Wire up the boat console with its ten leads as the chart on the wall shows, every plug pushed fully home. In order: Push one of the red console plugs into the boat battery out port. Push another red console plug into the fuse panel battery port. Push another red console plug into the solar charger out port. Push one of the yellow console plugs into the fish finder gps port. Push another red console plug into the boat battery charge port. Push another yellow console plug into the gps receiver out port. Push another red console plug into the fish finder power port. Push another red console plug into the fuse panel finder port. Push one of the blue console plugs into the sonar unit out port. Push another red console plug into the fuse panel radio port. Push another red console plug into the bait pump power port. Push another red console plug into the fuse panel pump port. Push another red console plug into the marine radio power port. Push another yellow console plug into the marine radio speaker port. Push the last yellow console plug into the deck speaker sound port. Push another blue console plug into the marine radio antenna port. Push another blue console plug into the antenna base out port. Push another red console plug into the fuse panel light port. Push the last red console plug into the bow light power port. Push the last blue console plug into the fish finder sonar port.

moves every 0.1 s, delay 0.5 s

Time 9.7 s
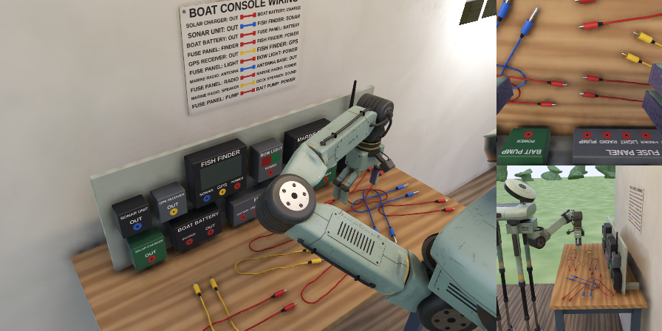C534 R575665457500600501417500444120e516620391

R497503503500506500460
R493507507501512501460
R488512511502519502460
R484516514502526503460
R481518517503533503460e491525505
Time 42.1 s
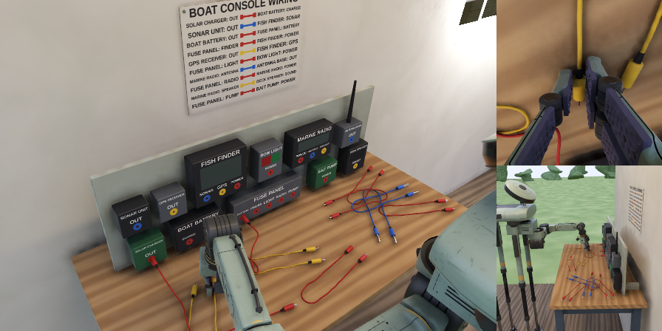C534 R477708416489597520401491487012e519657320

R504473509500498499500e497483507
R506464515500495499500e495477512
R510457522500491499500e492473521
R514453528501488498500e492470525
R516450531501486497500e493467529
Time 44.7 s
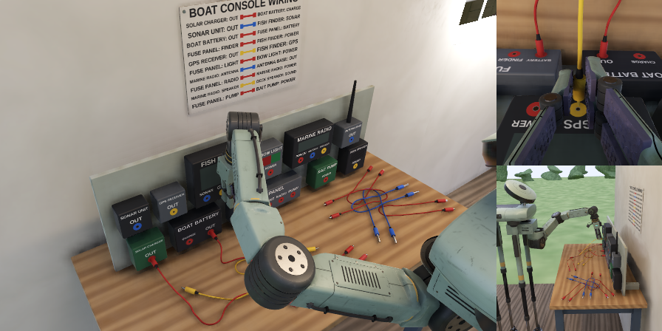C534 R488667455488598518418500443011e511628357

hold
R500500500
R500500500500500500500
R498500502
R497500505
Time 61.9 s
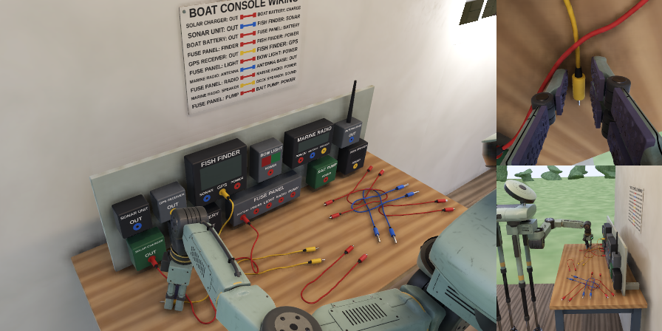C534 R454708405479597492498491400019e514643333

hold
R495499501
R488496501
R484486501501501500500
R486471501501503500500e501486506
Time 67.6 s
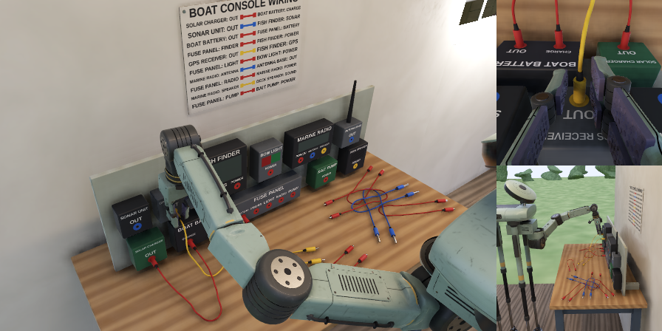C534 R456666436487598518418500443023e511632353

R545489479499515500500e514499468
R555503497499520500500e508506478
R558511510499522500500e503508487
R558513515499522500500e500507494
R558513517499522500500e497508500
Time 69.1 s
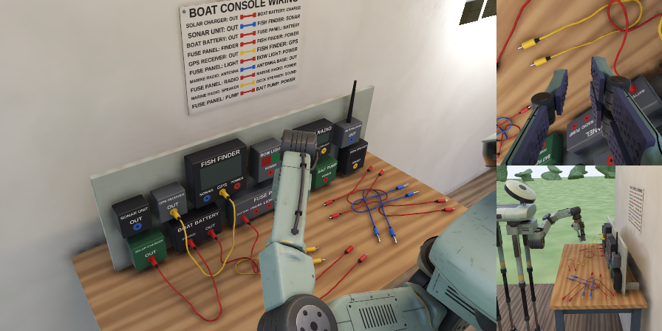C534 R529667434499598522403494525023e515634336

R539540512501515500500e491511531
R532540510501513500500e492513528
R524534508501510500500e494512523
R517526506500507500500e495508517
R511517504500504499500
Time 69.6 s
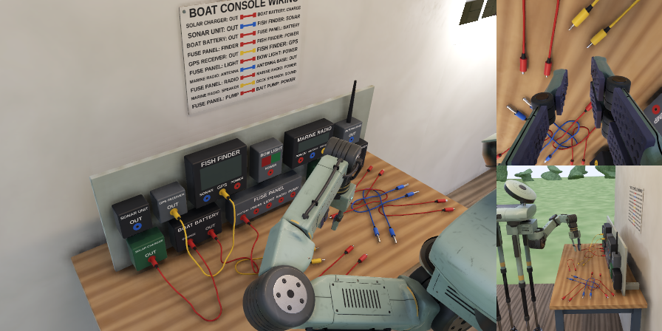C534 R558680442506598521420492559023e510636352

R506508503
R502502501
hold
hold
R501505500
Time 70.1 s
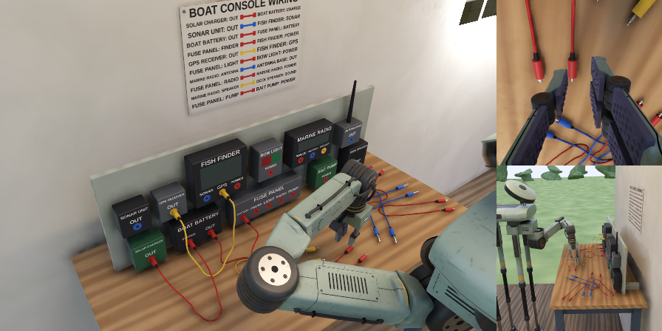C534 R570695446509598520430491571023e507640363

R502511501500501500500
R502516502
R502518502
R502518501
R501515500e499503501
R500512500
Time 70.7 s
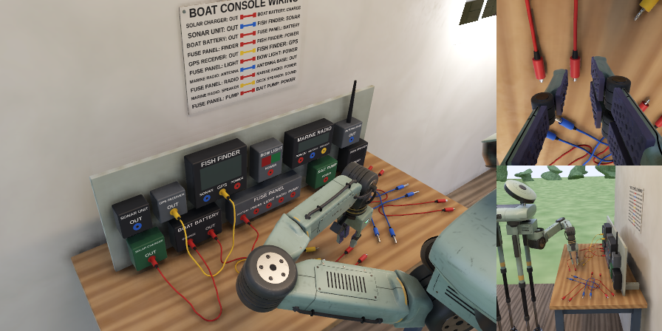C534 R571698446509597520431492572023e506642365

R500508500
R500504499
hold
hold
R500502500500501500490
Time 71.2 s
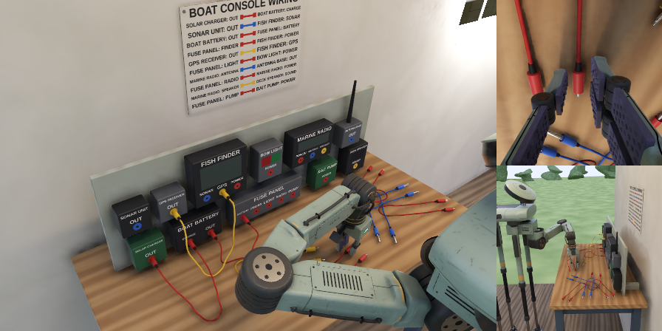C534 R572707447510597520431492572023e506645367

R500502500500501500490
R500502500500500500478
hold
hold
hold
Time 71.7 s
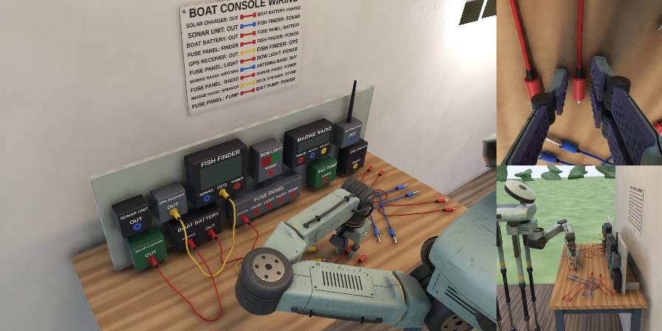C534 R572708447510597520432492573022e506645367

hold
hold
R500497499
R497489499
R491478501500498500500
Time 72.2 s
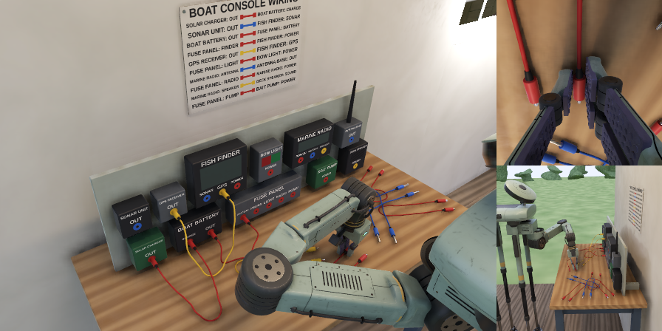C534 R571708447509597521432491573012e506645367

R485470502500494500500
R477463503499488500500e505482486
R469459504499482499500e507478482
R461458504499476498500e509478481
R455461505499472498500e509479481
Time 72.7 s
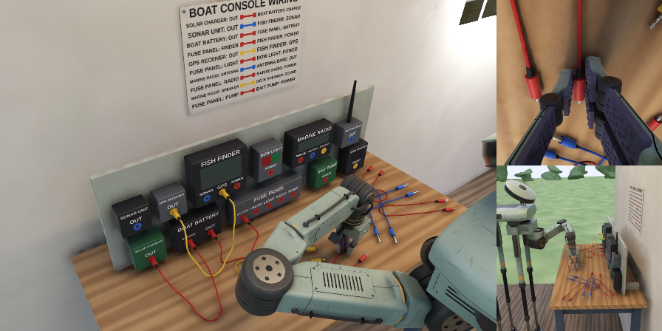C534 R570704447509597521431491572011e506644365

R449465506499468499500e509479483
R447470506500467499500e506488490
R444472505500465499500e502496496
R443476505500464498500e503493499
R442481506500463498500e500498504
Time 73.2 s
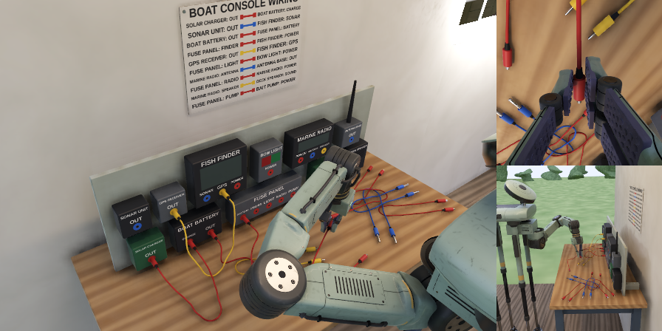C534 R551682449504598522409494541011e510633355

R442488507501464499500e498501508
R448496509501469500500
R457499512501476500500
R470501515500486501500
R482503515500495501500
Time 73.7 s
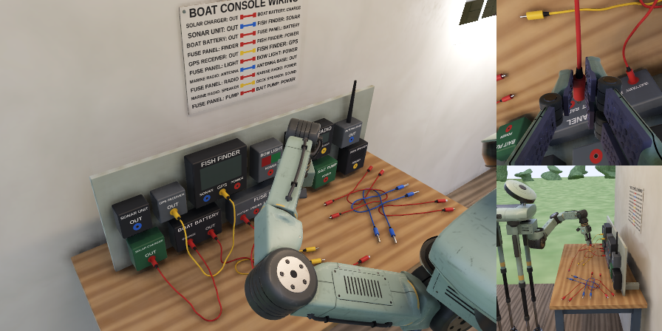C534 R521667452494598520403499476011e511630353

R490503512
hold
hold
hold
R497500506
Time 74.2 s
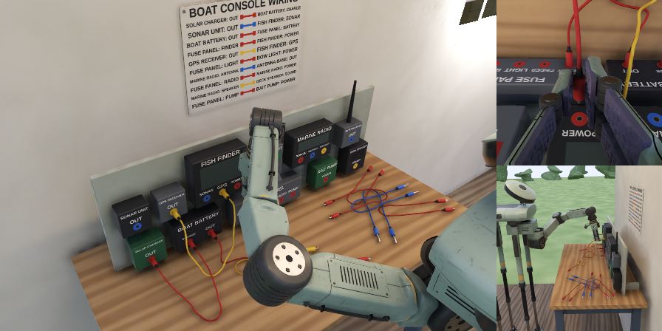C534 R501666459488598517418500443011e510629361

R494500510500501500500
R495500509
R497500506e501497505
R497500505
R497500505
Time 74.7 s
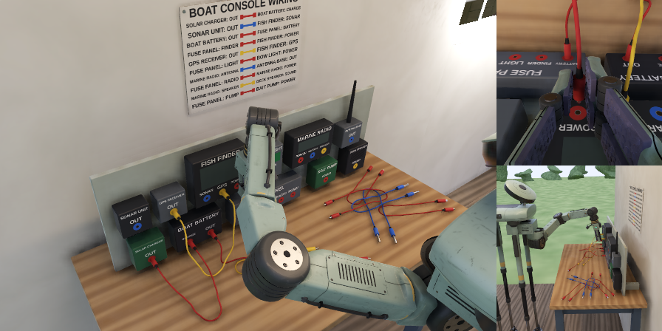C534 R500667461488598518418500443011e510630362

R497500505
R496500506
R495500507
R495500508
hold
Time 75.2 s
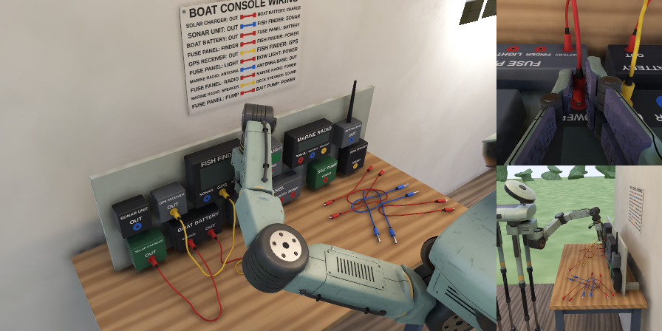C534 R497667465488598517417500444011e510629367

hold
R500500501
R502500498
R502500498
hold
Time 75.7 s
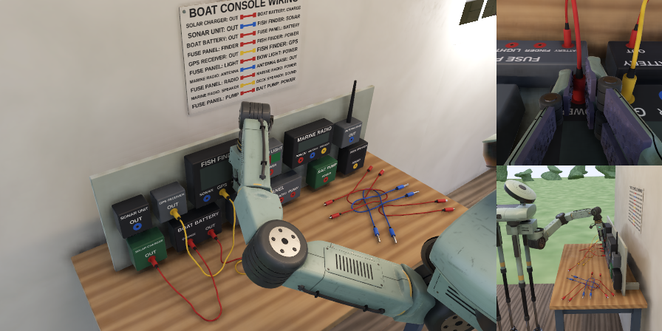C534 R496666466489598517417500444011e510629369

hold
R502500498500501500511
hold
hold
R500500500
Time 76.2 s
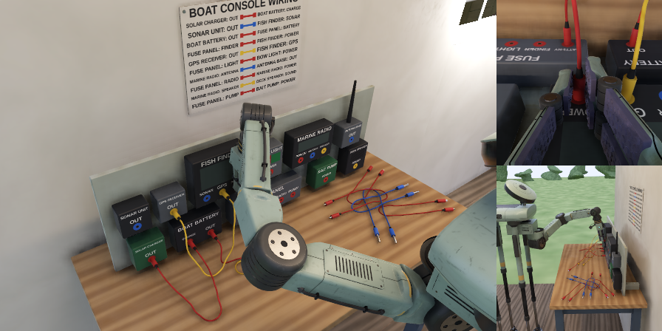C534 R496667466487597518417500444011e510630367

hold
hold
R503497496
R507493490
R512486482e505491484
R516478476e507487480
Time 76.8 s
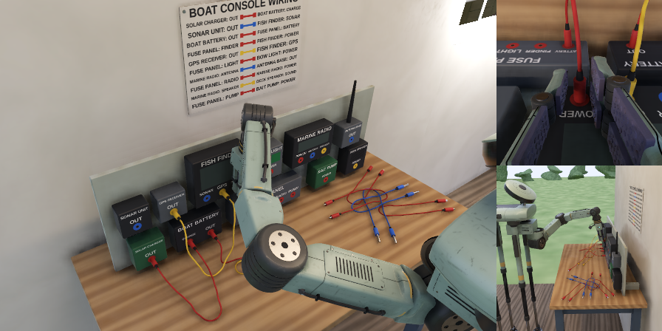C534 R497667466487597519417500444023e510630367

R522474470499504499500e508488475
R529474464499512500500
R537485466499522500500
R544502478499533500500e497517482
R547514488499539501500e493523492
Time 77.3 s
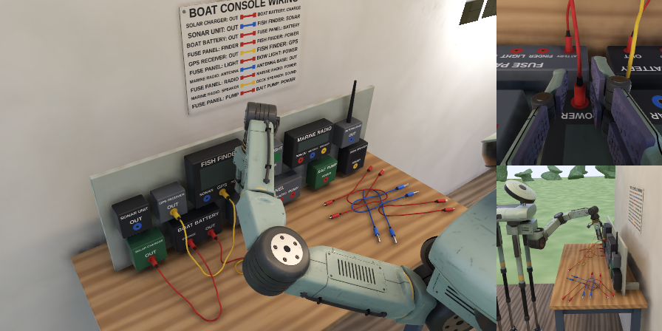C534 R500662460487597519417500444023e512627360

R549519493499542501500e491525501
R549520496499542501500e490525508
R549520497499542501500e489525513
R548520496500541501500e490525517
R548520496500541501500e491523521
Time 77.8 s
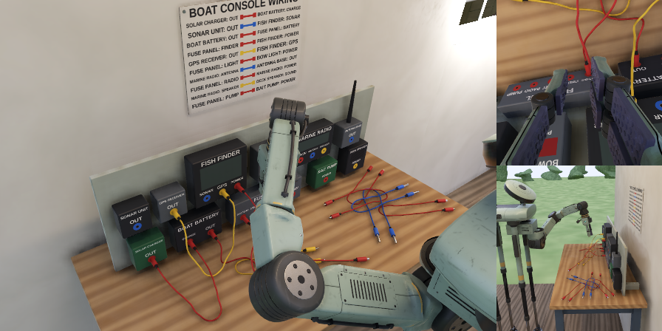C534 R520655445494597522402498480023e512631348

R548521496500542501500e491524525
R548522496501542500500e492526528
R545529497501539500500e493528528
R539539498501533500500
R532544498500528500500
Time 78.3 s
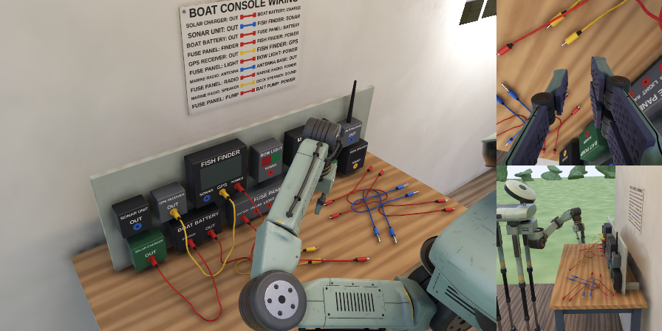C534 R546666442507598521417494555023e507644355

R522541499500520500500
R515532500501513500500e500523508
R510524499501509500500e501516504
R505514499500505500500e500509501
R502505500500502499500e500503499
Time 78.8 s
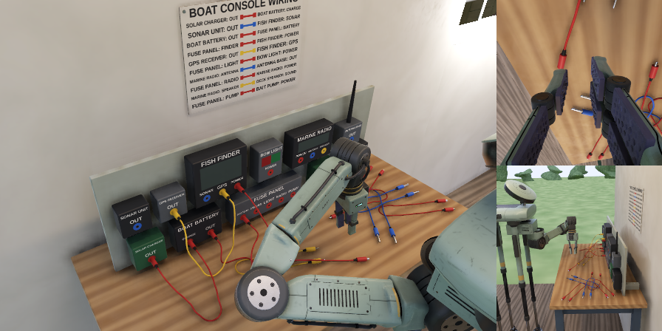C534 R570683440518598513473492596023e504660370

Re500501499
hold
hold
R501505501500499500500
R502510500500498500500
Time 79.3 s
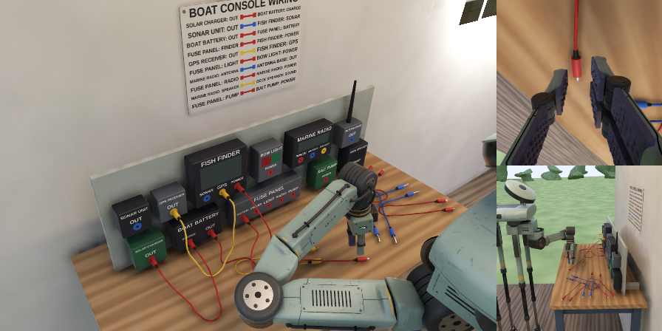C534 R576697439520598510493492599023e504667372

R502515500500497500500
R502518500500497501500
R502518500500497500500
R501515500
R500511500
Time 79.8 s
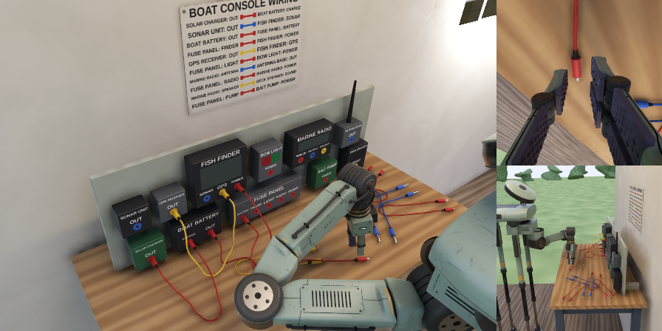C534 R577698440520597510492492599023e504669372

R500508500
R500504500
hold
hold
R500502500500500501490
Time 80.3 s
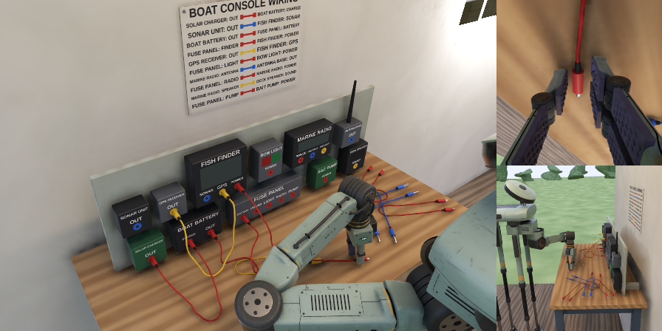C534 R577707440520597511488492599023e505674371

R500502500500500501490
R500502500500500500490
R500502499500500499484
hold
hold
hold
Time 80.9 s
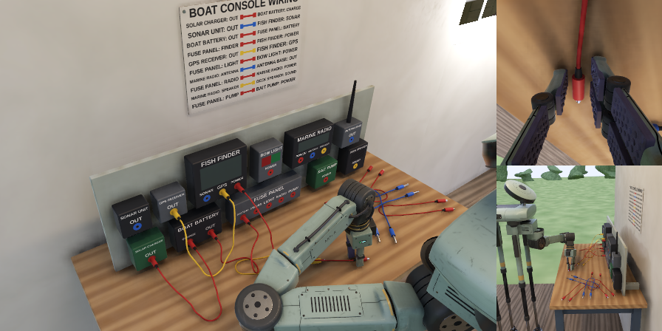C534 R577708440519598511488491599019e505674371

hold
hold
hold
R499497499
R497489500498500500500e498489502
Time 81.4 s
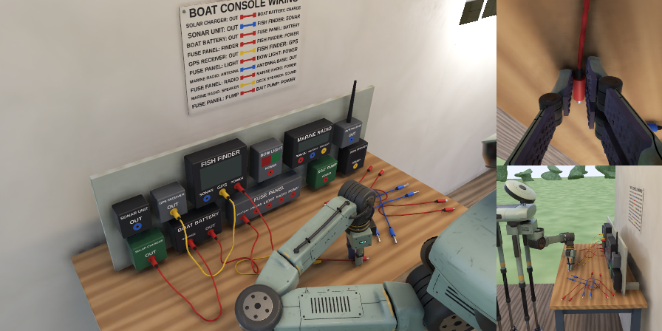C534 R577708440520597512488490599012e505675370

R492479503499497500500
R487470506499492500500
R480465509499483500500
R472462512499473500500e499469492
R466466514499465499500e501468487
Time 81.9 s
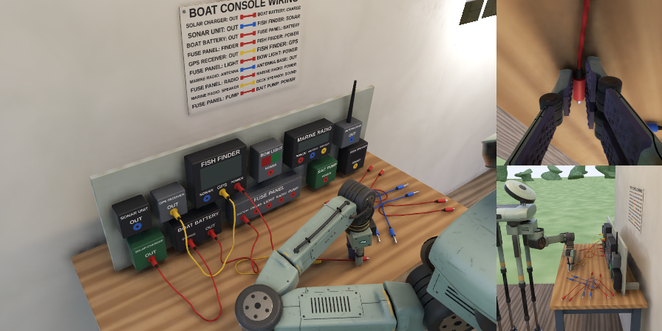C534 R577708440520597511488491599011e505674370

R463476515499461499500e501474485
R460487517499459499500e502479487
R460495517499459499500e502483489
R460500516500458499500e502487490
R461502515500459499500e502487493
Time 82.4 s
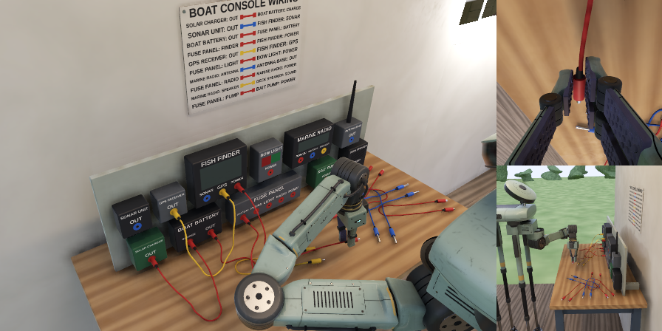C534 R566689444516598515457493590011e504659367

R461506515500460499500e502488498
R461512516500459499500e501491501
R462518516501460499500e501494504
R462525516501460500500
R466525516501466500500
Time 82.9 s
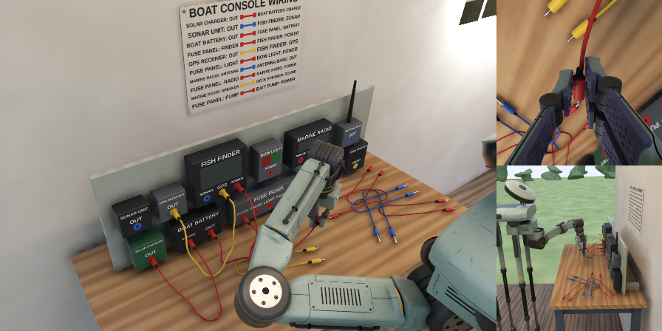C534 R545685453504598521406497534011e505650362

R470520518501475500500
R476515518501484500500
R485508516
R493503512
hold
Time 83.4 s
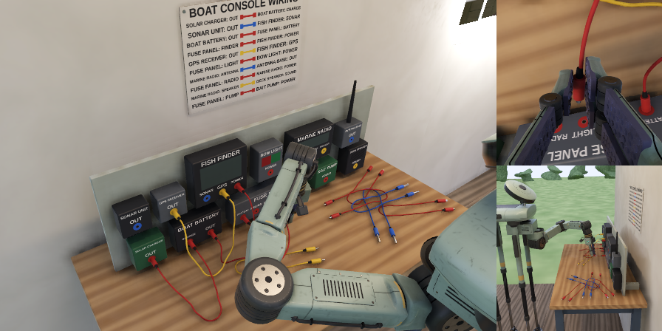C534 R524694462491598519408499460011e505648365

hold
hold
R500500500500500500500
R498500503e500497501
R495500507e501495507
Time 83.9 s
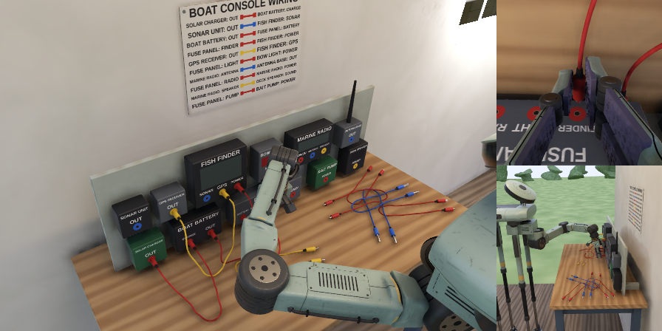C534 R514699470488598518418500443011e505650371

R495501509e500499507
R496501507
R496500506
R497500505
R497499505
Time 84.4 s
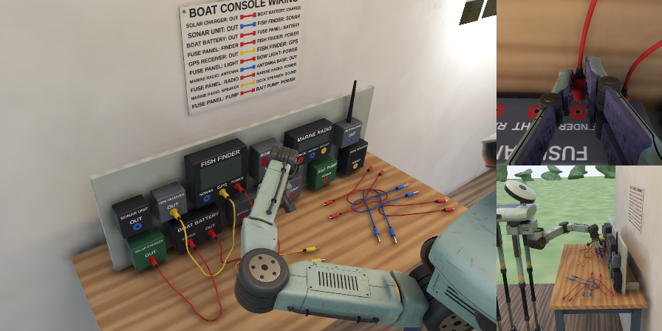C534 R514699471488598518418500443011e505649372

R496500505
R496500506
R495500507
R495500508
hold
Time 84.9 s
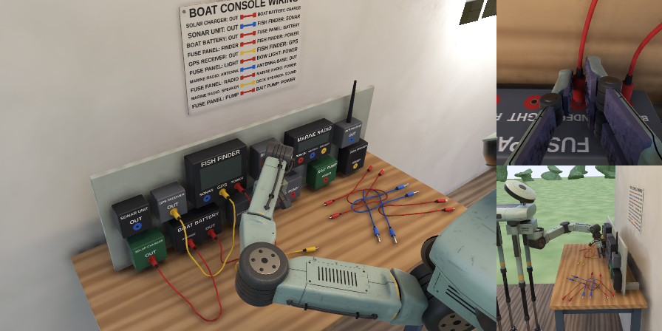C534 R512699474488598518418500443011e505650375

R498500502
R501500499
R502500498
R502500498
R502500498500500500500
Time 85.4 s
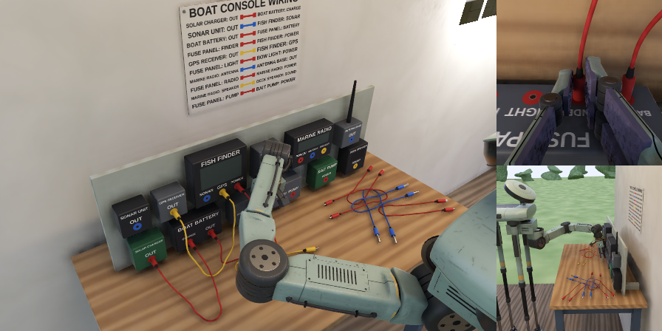C534 R511699476488598517418500443011e505650377

hold
hold
hold
hold
hold
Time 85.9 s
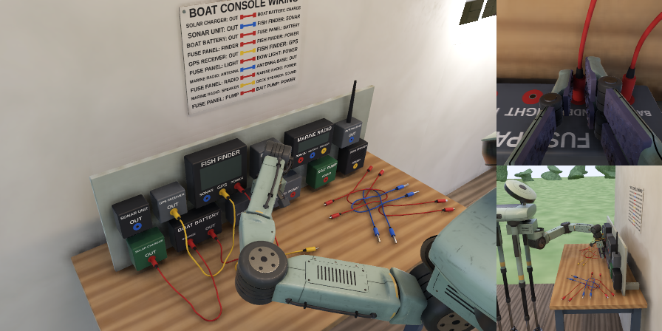C534 R511699476487597518418500443011e505650376

hold
R501499498499500499511
hold
hold
hold
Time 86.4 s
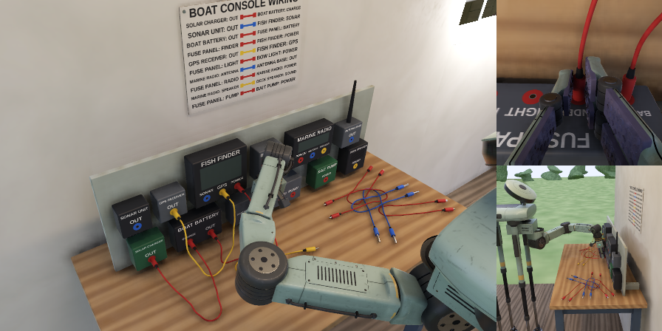C534 R511699476487597519418500443011e505650376

R502498497
R506491492
R510482486e502487489
R514471480
R517461476500502500500
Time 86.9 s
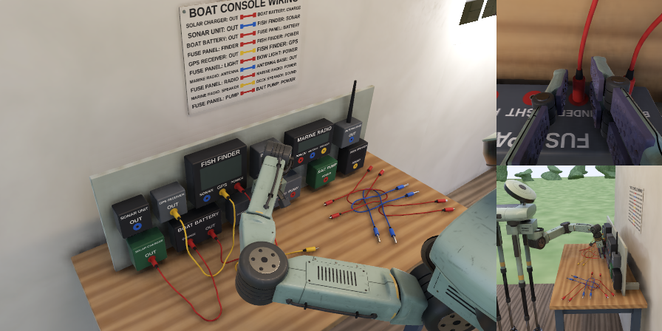C534 R511699475488598518418500443023e505650376

R519454473500505500500
R524451475499508500500e506477484
R534454483499512500500e506477495
R544464497499517500500e505481511
R551482514498521501500e503488529
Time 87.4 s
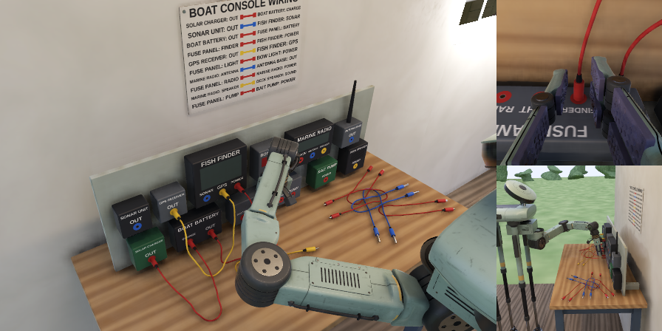C534 R516689468487598518418500443023e506644368

R557495525498523501500e503492543
R558502529499523500500e504496546
R558504529500523500500e507498548
R558507529500523501500e510499550
R557509529500523501500e513500550
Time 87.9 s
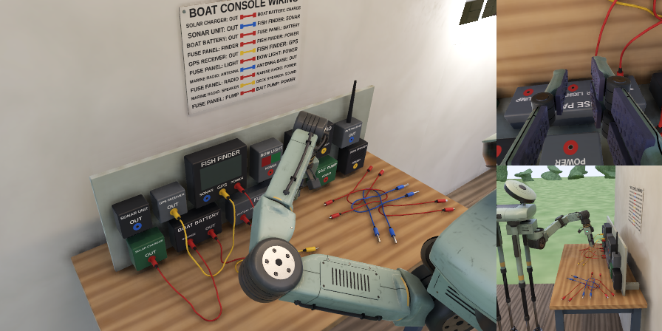C534 R534667460490597521407499463023e509633370

R556510528500523500500e516502549
R555511528501522500500e519504548
R557511529501522501500e523505549
R557511529501523501500e528505549
R555510529501523501500e530505545
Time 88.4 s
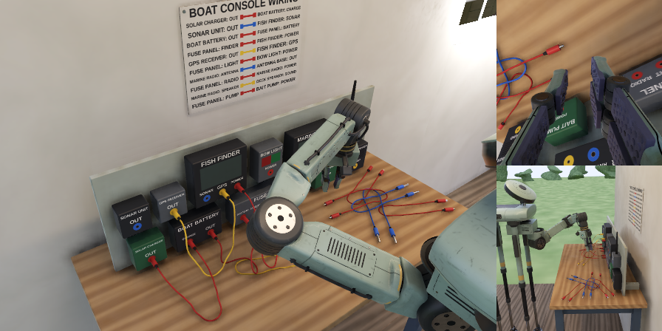C534 R566669476497598521400496506023e514631397

R556511529501522500500e533507544
R556513528501522500500e535509541
R554518528502522500500e536513538
R550526526502520500500e535517534
R545532524502518500500e532520529
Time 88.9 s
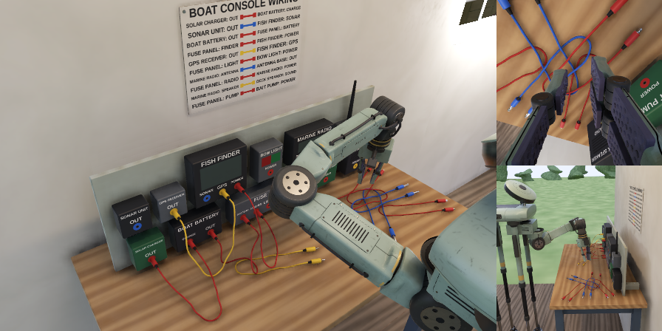C534 R597674491504598521412494547023e529633424

R536533520502515500500e527520523
R527528515501511500500e521516516
R520522511501508500500
R512514508501505500500
R504506504
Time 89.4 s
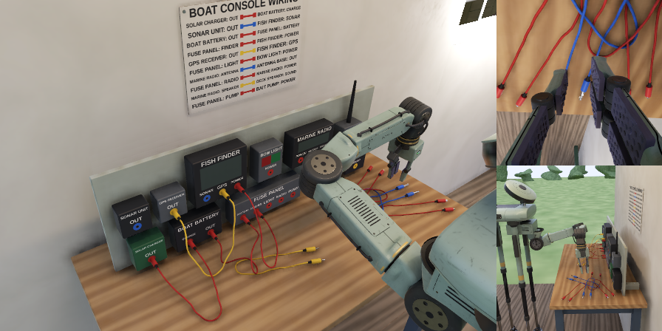C534 R627685505511598518438493578023e549641444

hold
hold
hold
R500505500500501499500
R500511501
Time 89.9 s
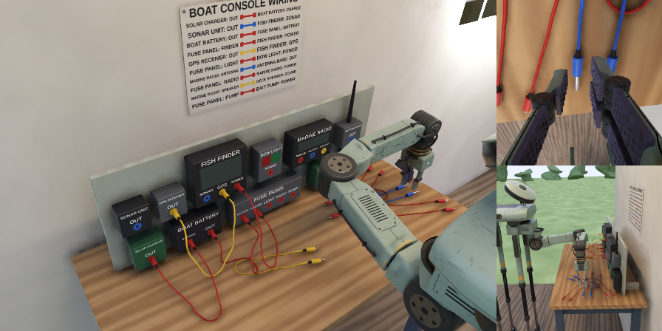C534 R639697512513598517452492587023e557646450

R500516501500502500500
R500518501500503500500
R500518501
R500516500
R500512500e499503500
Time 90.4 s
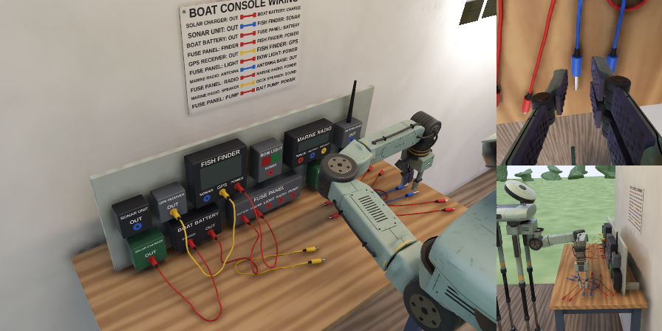C534 R639698512514597517453492588023e556648450

R500508500
R500504500
hold
hold
R500502500500500500490
